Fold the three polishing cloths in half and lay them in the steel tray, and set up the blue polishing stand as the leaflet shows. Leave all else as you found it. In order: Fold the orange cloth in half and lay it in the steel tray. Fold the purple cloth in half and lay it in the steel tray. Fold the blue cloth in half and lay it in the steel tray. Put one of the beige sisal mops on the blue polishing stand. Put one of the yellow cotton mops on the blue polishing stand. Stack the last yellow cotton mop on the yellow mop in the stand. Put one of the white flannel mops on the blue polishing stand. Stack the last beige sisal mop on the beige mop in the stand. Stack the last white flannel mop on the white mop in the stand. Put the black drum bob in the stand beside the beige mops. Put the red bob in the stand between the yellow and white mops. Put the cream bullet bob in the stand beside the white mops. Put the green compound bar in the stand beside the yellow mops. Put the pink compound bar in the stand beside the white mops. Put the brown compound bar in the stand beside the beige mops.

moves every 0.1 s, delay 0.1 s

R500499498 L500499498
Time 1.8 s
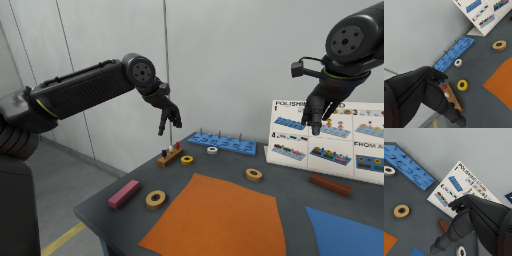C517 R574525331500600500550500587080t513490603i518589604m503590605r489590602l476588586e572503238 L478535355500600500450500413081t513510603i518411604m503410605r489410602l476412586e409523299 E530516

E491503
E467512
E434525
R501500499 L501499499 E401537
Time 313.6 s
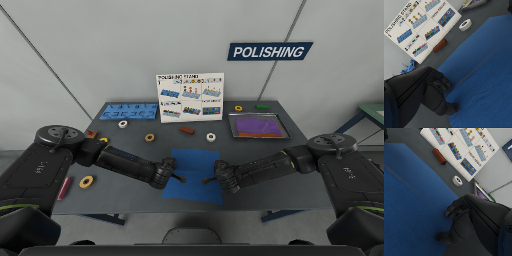C548 R527656314503600502505498600038t512510604i518560605m503561605r489558602l477559592e593578294 L473656317498600502494502400036t512487604i517440605m503438605r489442602l477440592e407575296 E500548

Rt501511499i500496499m500499499 Lt501494500m500502500r500503500l500502500
Rt501507500i500499500m500499500r500501500l500501500 Lt501489499i500504499m500503499l500503500
Rt501504500m500499500r500499500l499500500 Lt501487498i500505499m500503499l500503500
Rt501509499i500499500m500499500r500497500l500497500 Lt501487498m500503499r500502500l500502500
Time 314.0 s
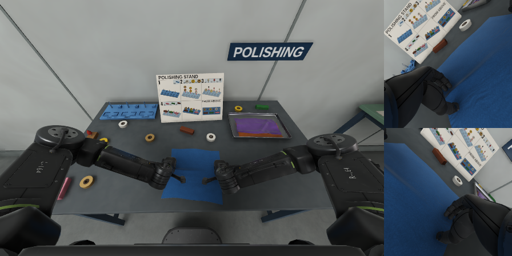C548 R527656314503600502505498600035t512511604i518558605m503559605r489558602l477559592e593579294 L473656317498600502494502400032t512486604i517443605m503440605r489444602l477442592e407575296 E500548

Rt501505500i500500501m500501500r500499500l500499500 Li500503500r500502500l500502500
Rt501510499i500498500m500499500r500498500l500497500 Lt501489499i500502500m500502500r500502500l500502500
Rt501506500i500499500m500500501r500501500l500501500 Li500502500m500502500r500502500l500502500
Rt501511499i500497499m500498500r500497500l500498500 Li500502500m500503500r500502500l500503500
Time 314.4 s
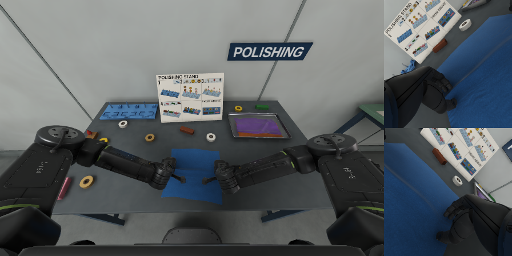C548 R527656314503600502505498600034t512511604i518557605m503559605r490555602l477556592e593579294 L473656317498600502494502400021t512478604i517447604m503443605r489447602l477445592e407575296 E500548

Rt502515498i500496499m500497499l500498500 Lt501496499r500503500l500503500
Ri500496499 Lr500503500l500503500
Ri500497499r500498500l500498500 Lt501498500
Rt501512499i500497500m500498500r500498500l500498500 Lt501499500i500499500
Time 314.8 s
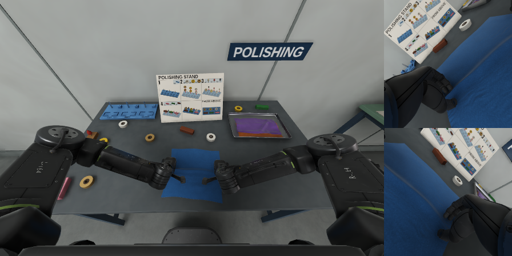C548 R527656314503600502505498600025t512517604i517553604m503556604r490553602l477555592e593579294 L473656317498600502494502400019t512478604i517448604m503446604r489450602l477448592e407575296 E500548

Rt500502501i500506501m500503501r500507500l500506500 Li500499501r500501500
Rr500507500 Lm500500501
Rl500506500 Lt501499501
R501502500 Li500499500l500501500
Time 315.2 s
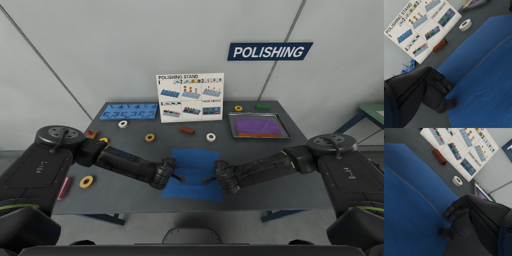C548 R527656314503600502505498600026t512519605i518557605m503558605r489558602l477559592e593579294 L473656317498600502494502400020t512479604i517448605m503446605r489451602l477449592e407575296 E500548

Rt501503500 Lr500501500l500502500
Lt500498500i500501500m500501500r500502500
R500500500500500500500 L500500500
Rt501503500
Lm500501500l500501500
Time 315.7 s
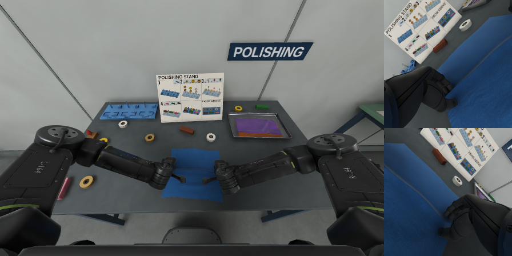C548 R527656314503600502505498600027t512519605i518558605m503559605r489559602l477560592e593578294 L473656317498600502494502400019t512479605i517448605m503447605r489453602l477451592e407575296 E500548

Lt501497500r500501500
Rt501504499 Lm500501500
Rt501508499i500496500m500496500r500496500l500496500 Lt501493499i500502500m500502500
R500501500m500495500r500495500l500495500 L500501500t501489497i500505499m500503499r500501500l500501500
R500501501t500505500i500496500m500495500l500495500 L500501501t501487497i500506499m500504499
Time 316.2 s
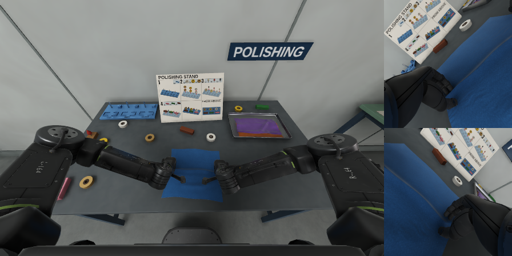C548 R527656314503600502505498600022t513522605i517556605m503557605r489557602l477558592e593578294 L473656317498600502494502400015t512477605i517449605m503449605r489454602l476452592e407575296 E500548

Rt500502500i500496500m500495500r500495500l500495500 Lt501490497i500505498r500501500l500502500
R500501502t500501500i500496500m500495500r500495500l500495500 L500500501i500504499r500501500
R501501502i500496500m500495500r500495500l500495500 L500500501m500502500r500502500
R501501503t500501499i500495500m500495500r500495500l500495500 L500500502l501501500
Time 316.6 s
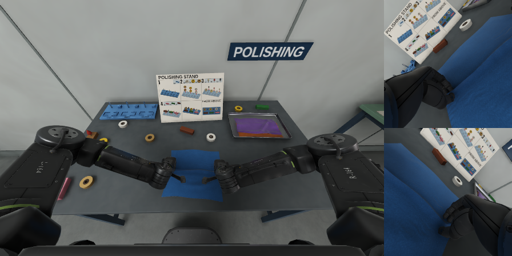C548 R527656314503600502505498600018t512521605i517551605m503551605r489551602l477552592e593578294 L473656317498600502494502400001t513466602i518454604m503452604r489455602l476454592e407575296 E500548

R501502503i500495500m500495500r500495500l500495500 L500500503t500497500i500503499
R500502503i500495500m500494500r500495500l500494500 Li500503499m500501500r500501500l500502500
Ri500495500m500494500r500495500l500494500 L500500502t500496499r500501500
Ri500495500m500494500r500495500l500494500 Lt500495499i499504499m500501500r500502500l500502500
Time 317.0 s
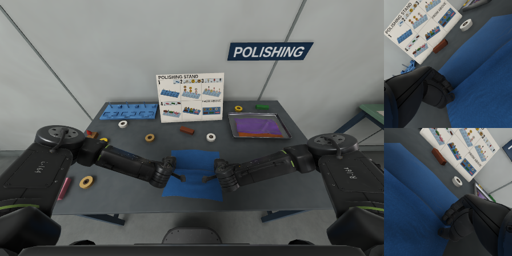C548 R527656315503600502505498600014t512518605i518546605m503545606r489546602l477546592e593578294 L473656318498600502494502400000t513467603i518454604m503454604r489457602l477455592e407575296 E500548

Ri500495499m500494499r500495500l500495500 L500500500m500501500
Ri500494498r500495500
Rt501507499i500498499m500498498 Li500505499m500502500r500501500l500501500
Rt501511498i500497499m500499499 Lt501494498
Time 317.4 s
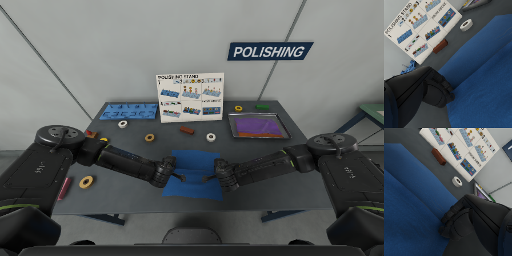C548 R527656315503600502505498600005t512521604i518539604m503539605r489539602l477540592e592578294 L473656318498600503494502400000t513467603i517454605m503454605r489458602l477456592e407575296 E500548

Rt501513498i499497499m500499499 Lr500501500l500501500
Li500506498m500502499r500501500l500501500
Rt501510498i500497499m501497499 Ll500501500
Rt501510497i500496498m501496499 Lt500493498m500502499r500501500
R501500499t501511497i500495498m501495499 L500500499t500492497
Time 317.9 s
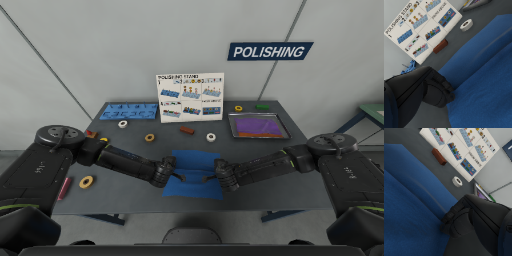C548 R527656315503600502505498600000t512527604i517539604m504540605r489539602l477540592e592578294 L473656318498600503495503400000t513467603i518455605m503455605r489459602l477458592e407575296 E500548

R501499497i499495498 L500499499i499506498m501503499
Rt501512497 L500498499
R500499497i499494498 Lt501491497
Rt501513496 L500499499m500502499
Ri500494497 Ll500501500
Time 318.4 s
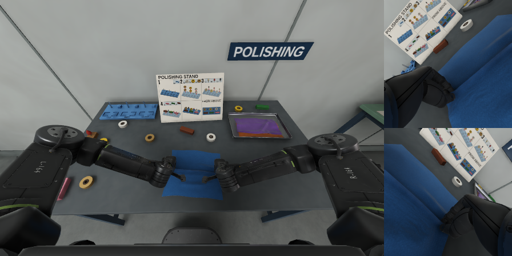C548 R527656315503600502505498600000t513527604i517538604m504539606r489539602l477540592e593578293 L473656318498600502495502400000t513467603i517455605m504456605r489460602l477458592e407575296 E500548

Li500507497r500501500
hold
hold
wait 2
R500496498 L500496499
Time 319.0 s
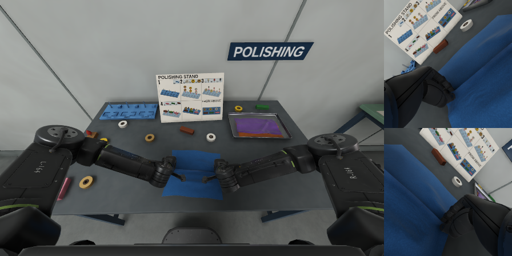C548 R527656315503600502505498600000t513527604i519539604m504539606r489539602l477540592e593578293 L473656318498600503494502400000t514467603i518455605m504456605r489461602l477459592e407575296 E500548

R501492498 L499492499
R501487499501500501500 L499486499501500499500
R501484499502500501500e504490501 L499483498
R501482499502500501500e502484504 L499481498501500499500
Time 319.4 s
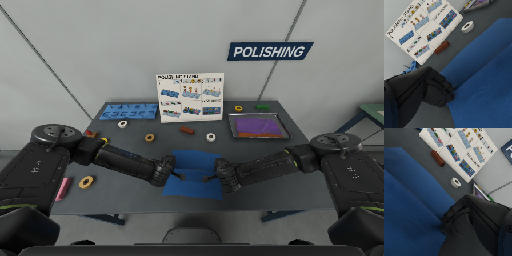C548 R527653314502600503505497600000t513528604i519539604m504538606r489538602l477540592e594577293 L473653318498600503495503400000t514467603i518455605m504456605r489461602l477459592e406574295 E500548

R501481499502500501500e499478508 L499481499501500499500
R501480499e497475509 L499481499501500499500
R501481499501500501500e496476508 L499481499501500499500t500491497
R500484499e498480506 L499484499501500499500
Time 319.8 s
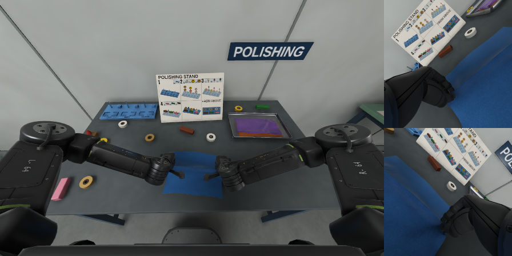C548 R528646315501600505505495600000t513528604i519539604m504538606r489538602l477540592e594571295 L473646318500600504495504400000t514467603i518455605m504456605r489461602l477459592e404570295 E500548

R500489499501500500500e499487504 L499488499501500499500
R500493498e498492503
hold
hold
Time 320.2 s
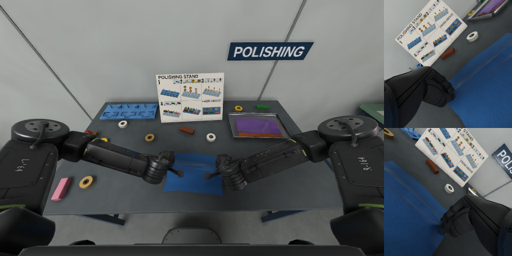C548 R528643314500600506505494600000t513528604i519539604m504538606r489538602l477540592e593565297 L473642318501600505495505400000t514466603i518455605m504456605r489461602l477459592e402568295 E500548

hold
R501493501 L500492500
R501485504500499500500 L500484502e499489501
R501474507 L499474505500499500500e498482501
